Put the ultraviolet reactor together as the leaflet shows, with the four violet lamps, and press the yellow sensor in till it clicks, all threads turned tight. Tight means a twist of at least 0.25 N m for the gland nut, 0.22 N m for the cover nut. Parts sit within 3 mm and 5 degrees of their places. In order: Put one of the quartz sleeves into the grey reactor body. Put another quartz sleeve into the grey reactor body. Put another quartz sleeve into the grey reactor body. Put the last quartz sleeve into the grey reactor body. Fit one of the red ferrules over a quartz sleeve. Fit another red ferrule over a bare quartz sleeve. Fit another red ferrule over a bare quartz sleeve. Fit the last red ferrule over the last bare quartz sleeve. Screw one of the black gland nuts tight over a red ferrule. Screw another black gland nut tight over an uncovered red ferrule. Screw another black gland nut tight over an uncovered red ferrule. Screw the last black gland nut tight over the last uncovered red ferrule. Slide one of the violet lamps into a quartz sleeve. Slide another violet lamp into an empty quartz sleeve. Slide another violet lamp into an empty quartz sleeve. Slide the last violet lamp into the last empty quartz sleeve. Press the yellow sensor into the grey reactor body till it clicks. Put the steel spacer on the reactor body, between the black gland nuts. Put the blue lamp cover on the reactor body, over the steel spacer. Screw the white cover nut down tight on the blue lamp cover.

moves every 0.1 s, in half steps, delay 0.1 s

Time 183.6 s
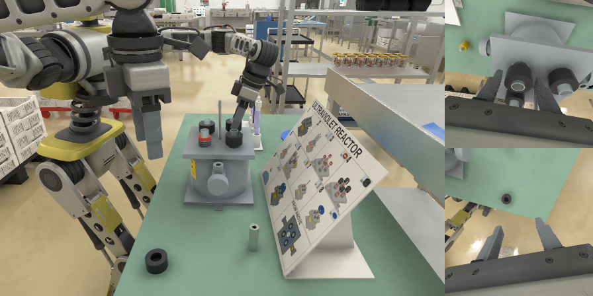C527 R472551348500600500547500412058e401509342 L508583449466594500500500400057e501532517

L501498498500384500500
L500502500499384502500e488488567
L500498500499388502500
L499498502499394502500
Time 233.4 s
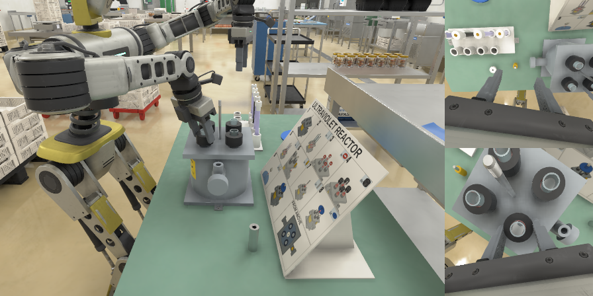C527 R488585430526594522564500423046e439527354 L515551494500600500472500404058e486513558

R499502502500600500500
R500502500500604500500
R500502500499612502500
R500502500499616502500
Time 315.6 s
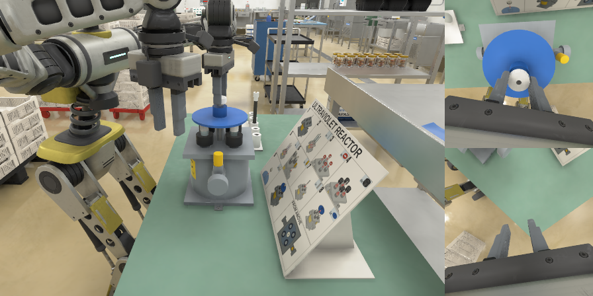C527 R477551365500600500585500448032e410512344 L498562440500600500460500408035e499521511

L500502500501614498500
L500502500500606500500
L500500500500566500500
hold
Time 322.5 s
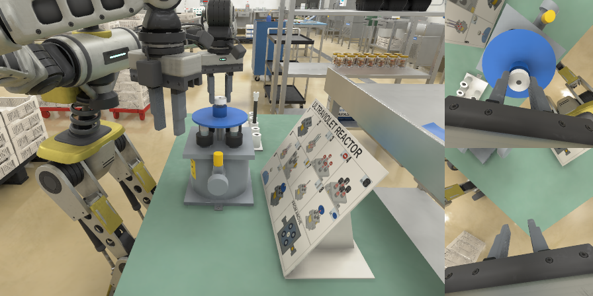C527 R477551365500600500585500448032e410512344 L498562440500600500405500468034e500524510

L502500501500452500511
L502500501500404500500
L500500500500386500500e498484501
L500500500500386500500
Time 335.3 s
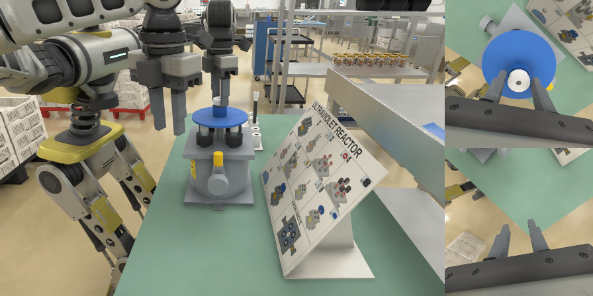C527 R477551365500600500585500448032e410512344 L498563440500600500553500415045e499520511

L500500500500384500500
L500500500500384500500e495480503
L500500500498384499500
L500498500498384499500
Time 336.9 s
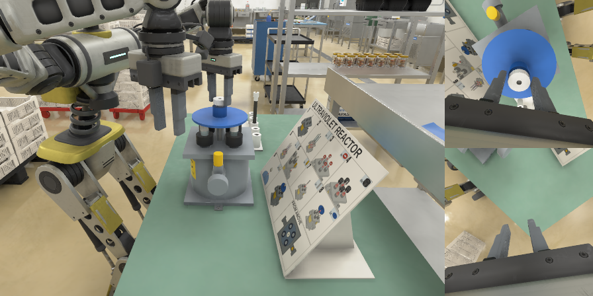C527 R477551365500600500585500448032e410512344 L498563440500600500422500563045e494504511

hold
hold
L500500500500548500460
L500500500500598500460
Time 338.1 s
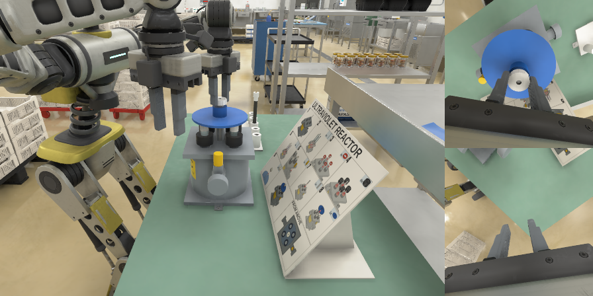C527 R477551365500600500585500448032e410512344 L498563440500600500575500566034e497513512

L500500500500614500500
L500500500500614500500
L500500500500614500500
L500500500500616500500
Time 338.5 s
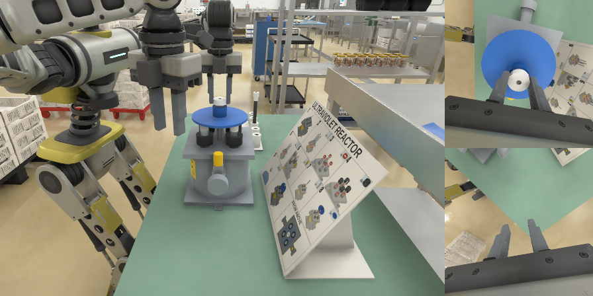C527 R477551365500600500585500448032e410512344 L498563440500600500599500485034e498516511

L500500500500616500500
L500500500500614500500e501506496
L500500500500614500500
L500500500500614500500
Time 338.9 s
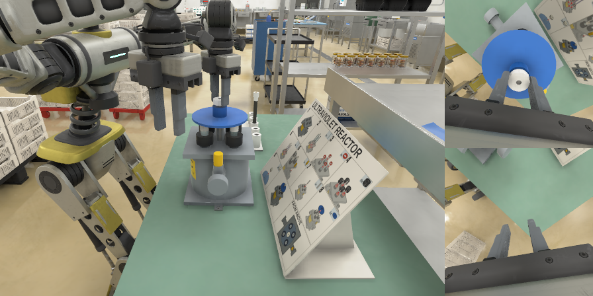C527 R477551365500600500585500448032e410512344 L498563440500600500552500414034e499519511

L500500500500616500500
L500500500500618500500
L500500500500618500500
L498500501500618500500
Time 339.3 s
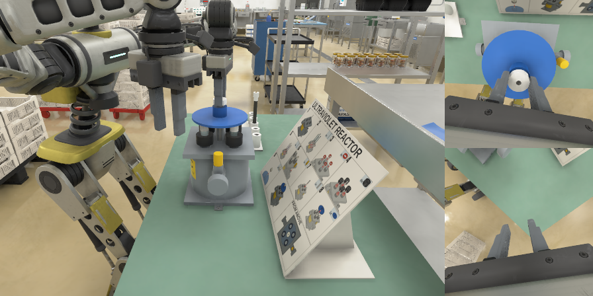C527 R477551365500600500585500448032e410512344 L498563440500600500469500405035e499522510

L498500501500620500500
L500500500500612500500
L500500500500570500500
L500500500500526500500
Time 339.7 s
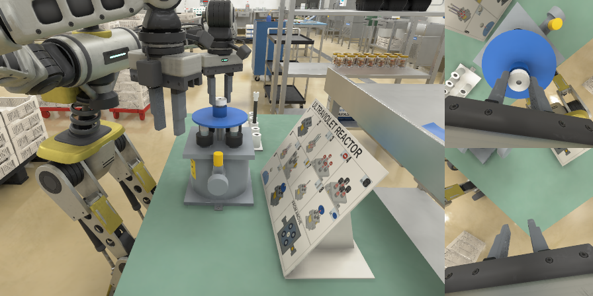C527 R477551365500600500585500448032e410512344 L498563439500600500410500456035e500524510

hold
hold
L499500502500510500500
L499500502500516500500
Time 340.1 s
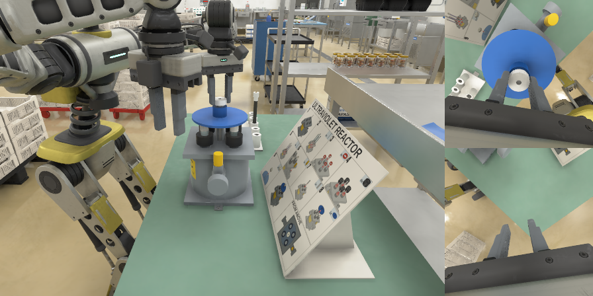C527 R477551365500600500585500448032e410512344 L498563440500600500408500462034e500524510

hold
hold
L500500500500504500512
hold
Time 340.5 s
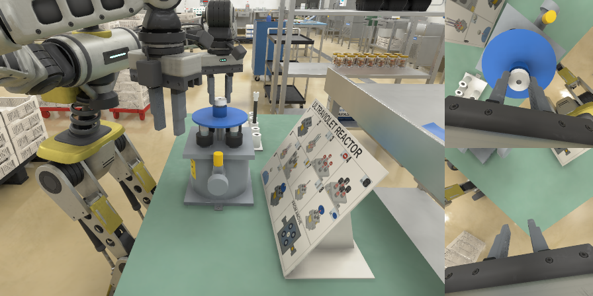C527 R477551365500600500585500448032e410512344 L498563440500600500406500467034e500525510

hold
hold
L500498500
L502482501e497480497
L503464505500498500500e494462507
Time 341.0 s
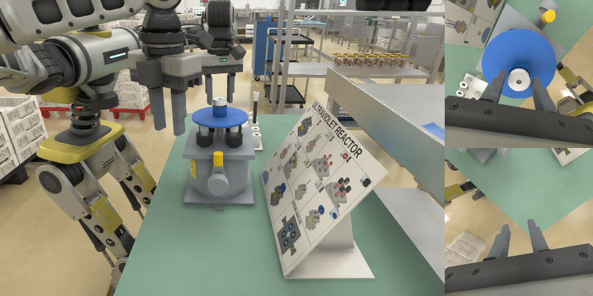C527 R477551365500600500585500448032e410512344 L498563440500600500405500468046e500525510

L510464530500490500500e495460530
L520472560500480500500
L530480590500464500500
L536486611500452500500e492492604
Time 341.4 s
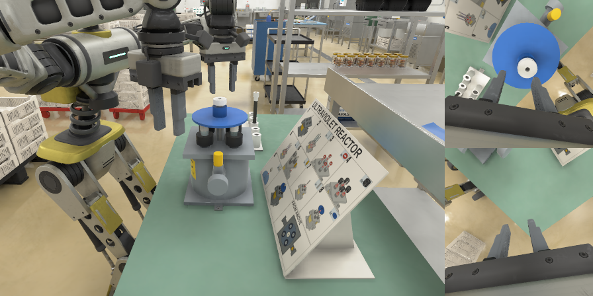C527 R477551365500600500585500448032e410512344 L500556446500600500408500461046e499518517

L539490622500444500500e478480615
L540490625502440501500e471488612
L539490622502444501500e468502601
L539492616500450500500e465510590
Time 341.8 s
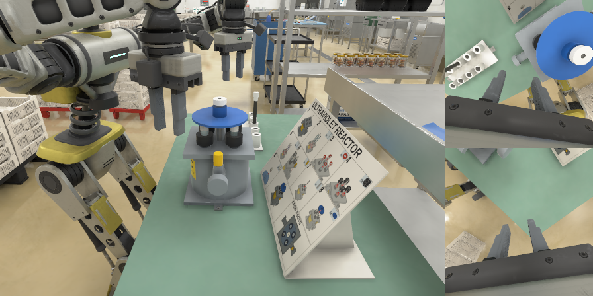C527 R477551365500600500585500448032e410512344 L509553472500600500432500427046e495515541

L531492593500464500500
L522494565502480501500
L511496533502490501500
hold
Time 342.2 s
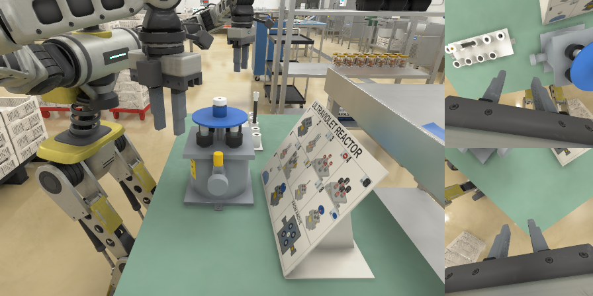C527 R477551365500600500585500448032e410512344 L515551493500600500455500411046e488518557

L500500500
hold
hold
hold
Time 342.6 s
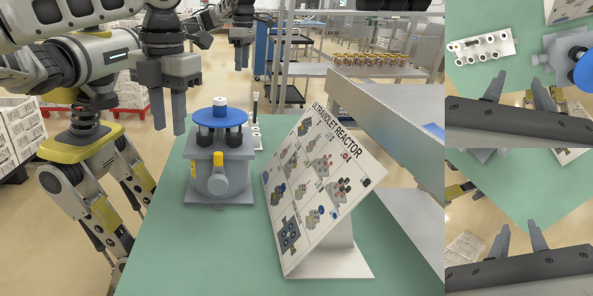C527 R477551365500600500585500448032e410512344 L516551494500600500456500410046e488518558

hold
hold
hold
hold
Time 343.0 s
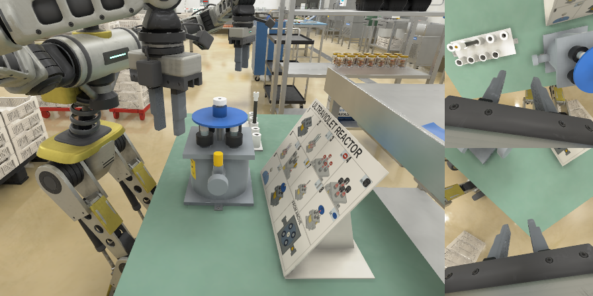C527 R477551365500600500585500448032e410512344 L516551494500600500456500410046e488518557

done
